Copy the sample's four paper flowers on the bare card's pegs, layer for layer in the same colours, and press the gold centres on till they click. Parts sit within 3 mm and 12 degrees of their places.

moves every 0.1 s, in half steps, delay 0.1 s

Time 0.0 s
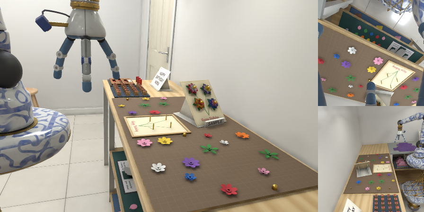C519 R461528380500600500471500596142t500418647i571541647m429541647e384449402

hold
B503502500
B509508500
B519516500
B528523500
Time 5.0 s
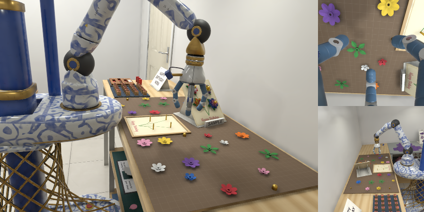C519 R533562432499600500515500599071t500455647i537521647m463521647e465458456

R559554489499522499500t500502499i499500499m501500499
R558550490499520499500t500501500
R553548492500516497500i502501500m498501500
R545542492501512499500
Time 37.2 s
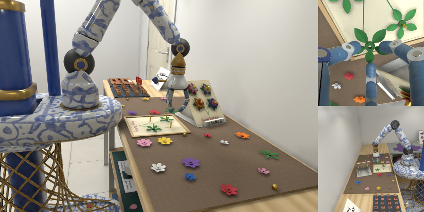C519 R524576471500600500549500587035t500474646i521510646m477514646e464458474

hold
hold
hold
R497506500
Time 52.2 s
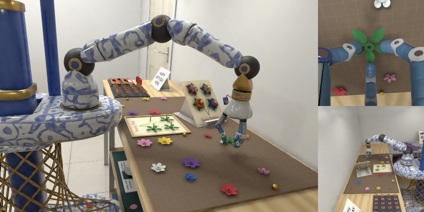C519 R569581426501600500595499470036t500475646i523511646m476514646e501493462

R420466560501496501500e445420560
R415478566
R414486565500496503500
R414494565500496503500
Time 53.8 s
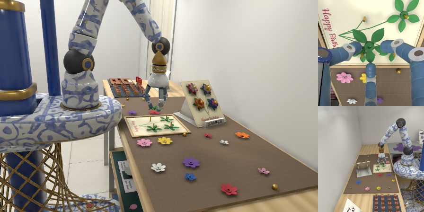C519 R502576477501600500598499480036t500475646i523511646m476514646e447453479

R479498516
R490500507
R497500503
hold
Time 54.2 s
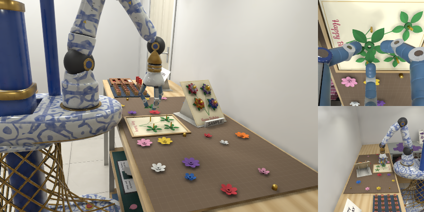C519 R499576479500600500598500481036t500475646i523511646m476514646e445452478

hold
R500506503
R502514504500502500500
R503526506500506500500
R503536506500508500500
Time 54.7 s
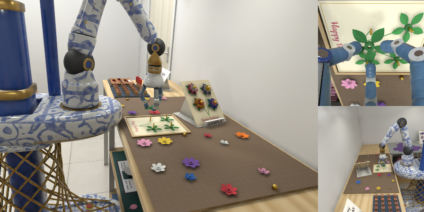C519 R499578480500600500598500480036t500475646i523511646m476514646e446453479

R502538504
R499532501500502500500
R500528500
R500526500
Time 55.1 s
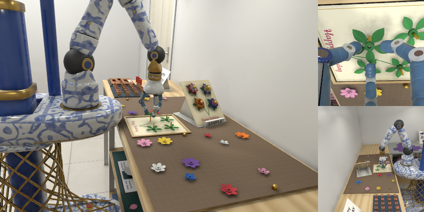C519 R499586481500600500597500476036t500475646i523511646m476514646e453457486

R500526500
R500526500
R501522499
R499516499
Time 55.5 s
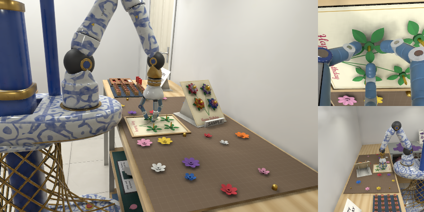C519 R499592481500600500597500476036t500475646i523511646m476514646e458459487

R499508499t500499500i499502500m502499499
Rt500492500i505505500m496503500
Rt500487501i509508501m492505501
R500500500i509507501m492505501
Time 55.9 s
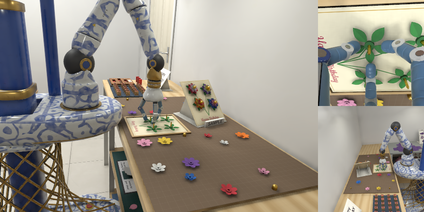C519 R499593481500600500597500476047t500468647i527515646m473516646e459460487

Rt500494500
hold
hold
Ri501500500
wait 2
R500492500
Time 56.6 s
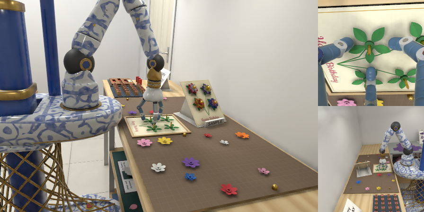C519 R499593481500600500597500476059t500462647i533519647m468519647e459460487

R500480500
R500466500
R502454504
R505442521
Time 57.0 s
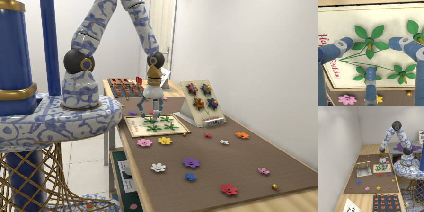C519 R499588481500600500597500476059t500462647i533519647m468519647e453457485

R510438539
R518442563e462492506
R523450581
R529462592
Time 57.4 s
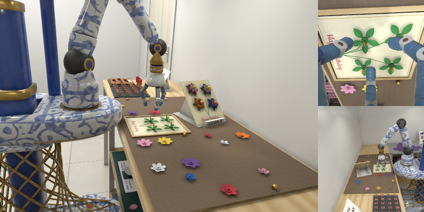C519 R502575491500600500597500476059t500462647i533519647m468519647e445454486

R532474595500498500500
R538486595500494500500
R544494594501494499500
R549502591501492499500
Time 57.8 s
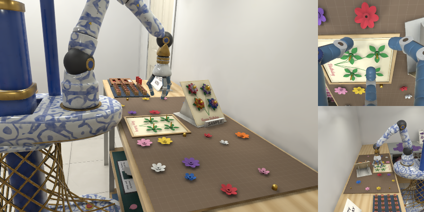C519 R509570511500600499598500479059t500462647i533519647m468519647e447459496

R552510588503490500500
R557516585503488500500
R560520582501488499500
R562522581501488499500e545562555
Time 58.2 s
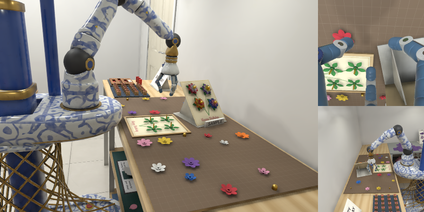C519 R520572530500600499599500486059t500462647i533519647m468519647e456470508

R566524579501488499500
R570526575501488499500
R571526571501490499500
R568524565504492498500
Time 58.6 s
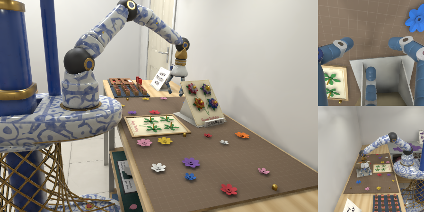C519 R534577547499600499600501495059t500462647i533519647m468519647e468486518

R565524557504494498500
R556520546503494497500
R544516535501496499500
R531512523
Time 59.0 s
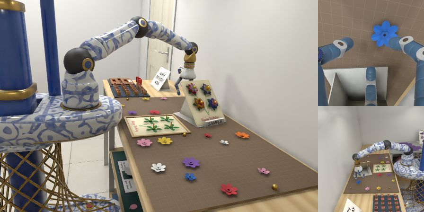C519 R545582558500600499600500499059t500462647i533519647m468519647e476498520

R522508515
R510504507501498499500
hold
hold
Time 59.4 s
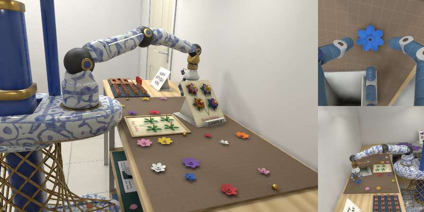C519 R549584562500600499600500500059t500462647i533519647m468519647e482506519

hold
hold
R500504500
R499512501500502500500
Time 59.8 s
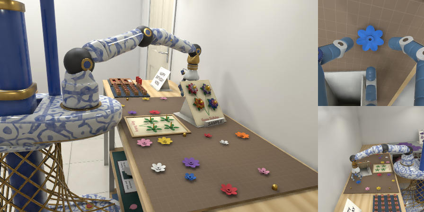C519 R549584562500600500600500500059t500462647i533519647m468519647e482506519

R497522503
R496530504500504500500
R497534503
R499532501
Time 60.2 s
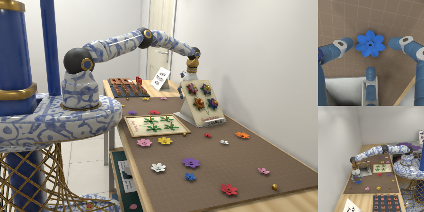C519 R549590563500600500600500498059t500462647i533519647m468519647e482509520

R500524500
R500516500
R500508500
hold
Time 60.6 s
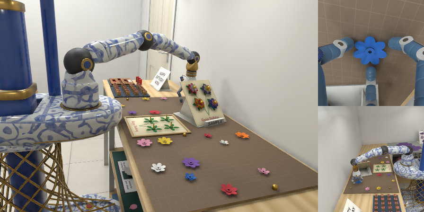C519 R549594563500600500600500498059t500462647i533519647m468519647e482511521

hold
Rt500505500i495497500m506497500
Rt500511500i490494500m510494500
Rt500512500i489494500m511494500
Rt500507500i494497500m505497500
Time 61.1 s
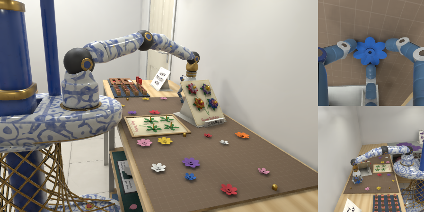C519 R549594563500600500600500498041t500471647i525515647m476514647e482511521

Rt500505500i500500499m504497500
R500502500500502500500t500502499i497498498m504497498
Rt500504498i494496498m507496497
hold
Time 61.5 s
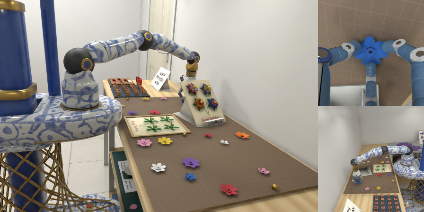C519 R549594563500600500600500497038t500473647i523514646m478513647e482511521

hold
hold
R499492499
R499480499
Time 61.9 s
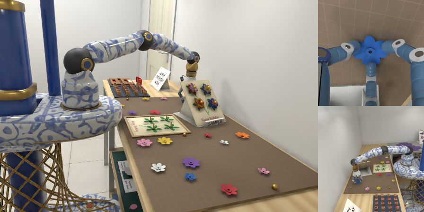C519 R549593563500600500600500497037t500473646i523514647m478513647e482510521

R497464497
R491450492
R475440477
R457436464500502500500e447414495
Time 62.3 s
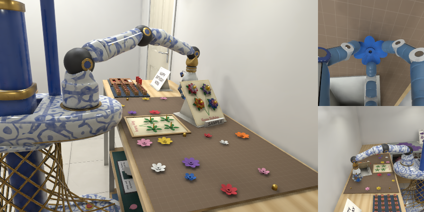C519 R547585561500600500600500497037t500473646i523514647m478513647e480505520

R440446447500504500500e436404490
R428458437e431402480
R426466427499504501500e432408470
R426474421499506501500
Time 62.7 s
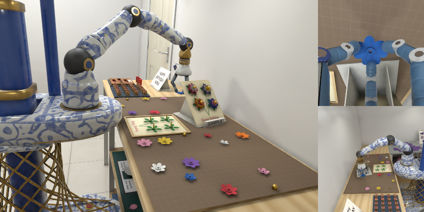C519 R532574547501600501600499495037t500473646i523514647m478513647e464480516

R430480417499506501500
R433482414499506501500
R438484411499506501500
R444486408497506503500
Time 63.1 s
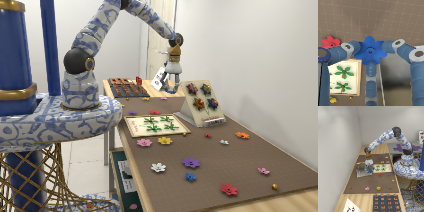C519 R520570532501600501600499491037t500473646i523514647m478513647e455468508

R451490403497506503500
R456496400499506501500
R464500397499506501500
R471504395497506500500
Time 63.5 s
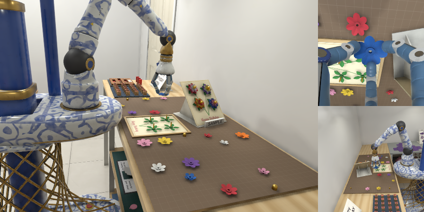C519 R509569508500600501599500486037t500473646i523514647m478513647e446456491

R476508393
R480510392499504501500
R485512392499504501500e501492466
R488514394499504501500
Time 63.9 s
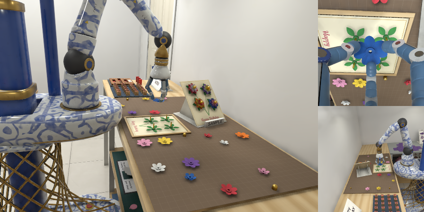C519 R505571485500600501599500483037t500473646i523514647m478513647e445453480

R491514400
R495514408497502500500
R497512424497502500500
R496510439
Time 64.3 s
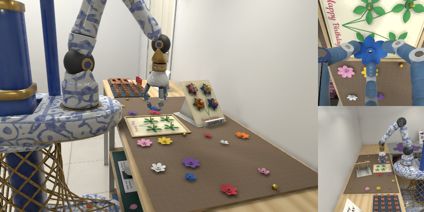C519 R503574466500600501598500482037t500473646i523514647m478513647e448453476

R498508458
R499504475
R501502487
hold
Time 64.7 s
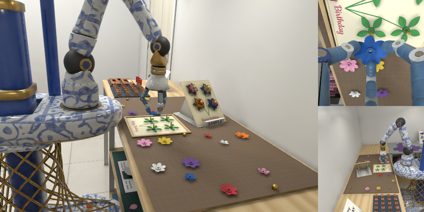C519 R503575459500600500598500481037t500473646i523514647m478513647e450453474

R500500500
hold
hold
R500504503
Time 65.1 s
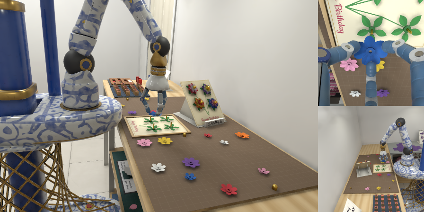C519 R503575459500600500598500481037t500473646i523514647m478513647e450453475

R500510508500502500500
R499520513500506500500
R498530514500508500500
R499534510500508500500
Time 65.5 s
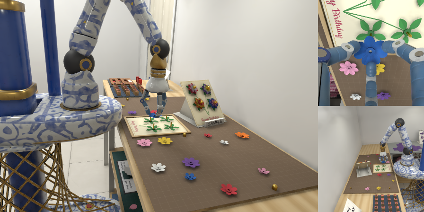C519 R503579461500600500598500478037t500473646i523514647m478513647e453454477

R499534504
R499530501
R499526499
R500524500
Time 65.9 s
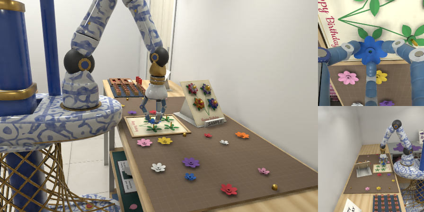C519 R503586462500600500597500476037t500473646i523514647m478513647e459457480

R500524500
R500520500
R500514500i495496498m505496498
R500508500t500501499i498498498m501498498
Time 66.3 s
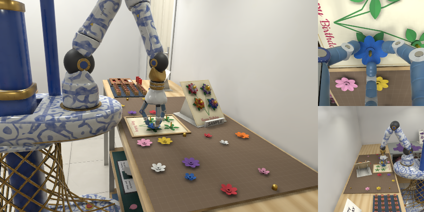C519 R503591462500600500597500476037t500473646i523514647m478513647e463459480

Rt500495500i505502500m494502500
Rt500491500i509504500m490505500
Rt500491501i510505501m489506501
Ri506503500m493504500
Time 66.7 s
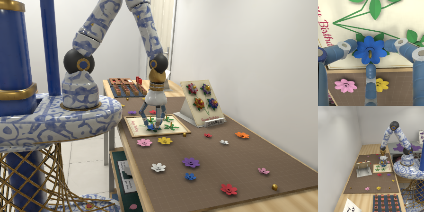C519 R503591462500600500597500476050t500466647i529516646m472516646e463459480

Rt500498500m497502500
hold
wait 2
R500490500
R500480500
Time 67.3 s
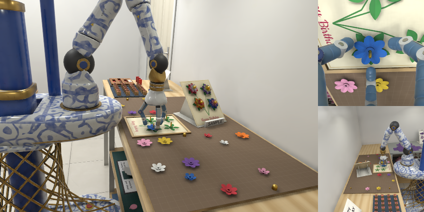C519 R503591462500600500597500476059t500463647i532518646m467519647e462459480

R499466507500498500500
R501458517500494500500
R500462538500484500500e456484506
R500472557500474500500e462490512
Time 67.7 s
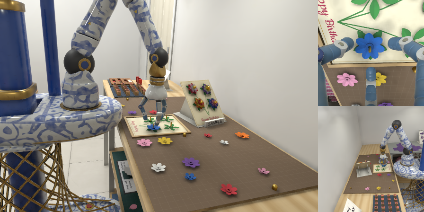C519 R503583465500600500598500479059t500463647i532518646m467519647e454456480

R499482564500466500500
R499490564500464500500
R498496558500464500500
R498500552501464501500
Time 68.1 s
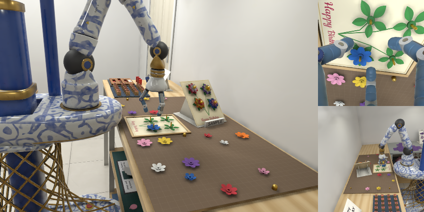C519 R502580478501600500600500504059t500463647i532518646m467519647e450455482

R499502548501464501500
R501502547500464500500
R499502548500464500500
R498504547501464501500
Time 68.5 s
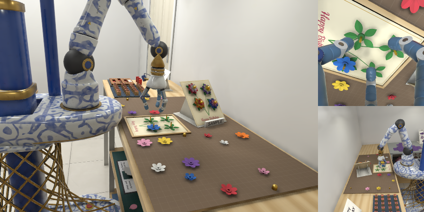C519 R502580489500600499595500530059t500463647i533518646m467519647e450455485

R499506548503464500500
R501506552501464499500
R500506557500466500500
R498506558500468500500
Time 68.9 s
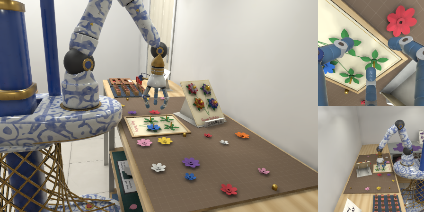C519 R502582498500600500585500552059t500463647i533518646m467519647e450456487

R498506555501474501500
R498504547503480500500
R500504535501486499500
R500502524500492500500
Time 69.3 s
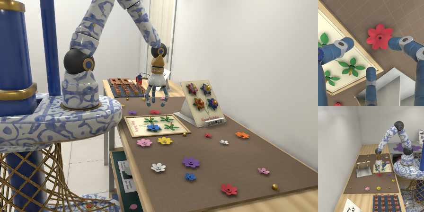C519 R501583511500600500572500569059t500463647i533518646m467519647e451459493

R500502511500496500500
R500500503
hold
hold
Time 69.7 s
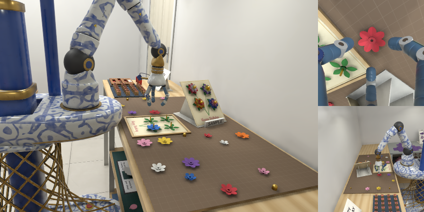C519 R501583513500600500570500571059t500463647i533518646m467519647e451459493

R500504500
R499512501500502500500
R500522503
R500530503500504500500
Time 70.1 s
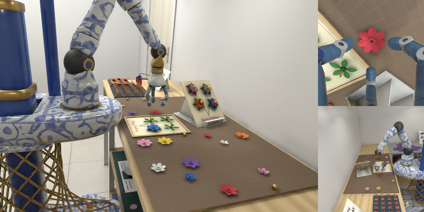C519 R501585514500600500571500571059t500463647i533518646m467519647e453460495

R499534501
R499532501
R500526500e512512516
R500516497
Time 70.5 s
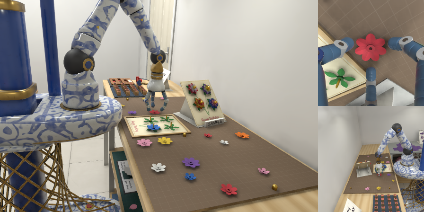C519 R501592514500600500572500569059t500463647i533518646m467519647e456464499

R499508499
R500502500
hold
Rt500503500i498499500m502499500
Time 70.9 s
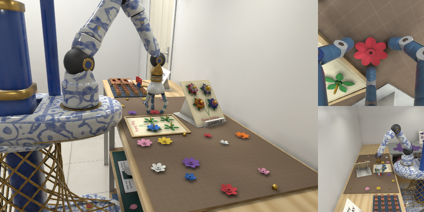C519 R501594514500600500572500569059t500463647i533518646m467519647e457464499

Rt500509500i493496500m507496500
Rt500512500i490494500m510494500
Rt500511500i490494500m510494500
Rt500503499i496498499m504498499
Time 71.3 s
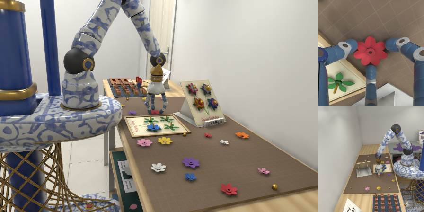C519 R501594514500600500572500569042t500473647i526514647m474515647e457464499

Rt500503498i496498498m505497498
hold
hold
hold
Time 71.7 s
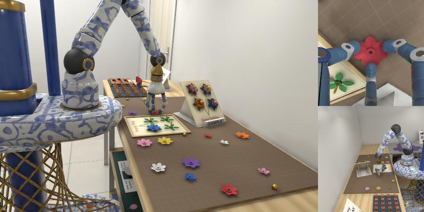C519 R501594514500600500572500569038t500473646i524514646m477513646e457464499

R500492500
R500482500
R501470499
R503458494500502500500
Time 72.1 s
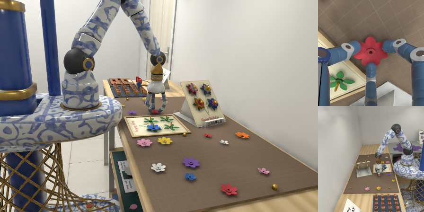C519 R501591514500600500572500569038t500474646i524514646m477513646e455462498

R512448481
R524444468501502501500
R537452450501504501500
R547462437500506500500
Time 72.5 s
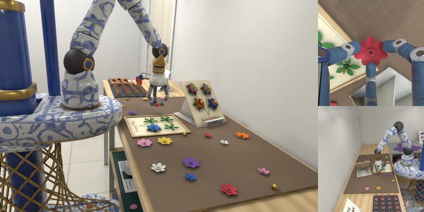C519 R505580509500600501573499568038t500474646i524514646m477513646e452458490

R550474434
R545484439497504500500
R539494449
R529498459500502500500
